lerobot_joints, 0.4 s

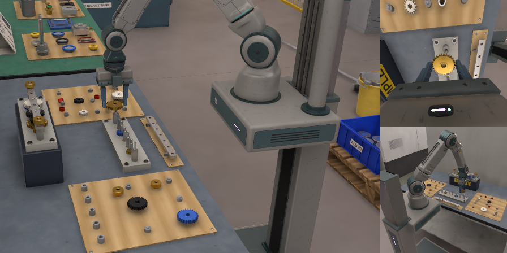R joints 33 37 19 115 -23 32 -91, 498 -141 103, 0 -1 -100, -100 -5 0, 59. Torso joints 580. Base. Camera 768 1485 870, -28 -84 -46, -96 29 5
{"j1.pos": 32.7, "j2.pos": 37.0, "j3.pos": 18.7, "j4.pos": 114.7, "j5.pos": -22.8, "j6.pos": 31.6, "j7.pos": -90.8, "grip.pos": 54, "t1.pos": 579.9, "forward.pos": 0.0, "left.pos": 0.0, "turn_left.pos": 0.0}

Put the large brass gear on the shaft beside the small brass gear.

{"j1.pos": 19.7, "j2.pos": 34.0, "j3.pos": 18.0, "j4.pos": 120.8, "j5.pos": -22.5, "j6.pos": 28.3, "j7.pos": -77.6, "grip.pos": 44, "t1.pos": 580.0, "forward.pos": 0.2, "left.pos": 0.0, "turn_left.pos": 0.0}
